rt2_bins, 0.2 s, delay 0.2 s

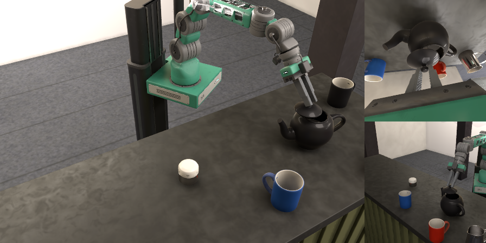R 695 -257 1171, 60 -20 -77, 31 95 -1, 20. Camera 809 -1349 1899, -39 68 -63, 87 49 -1

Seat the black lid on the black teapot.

0 130 130 128 129 128 129 255
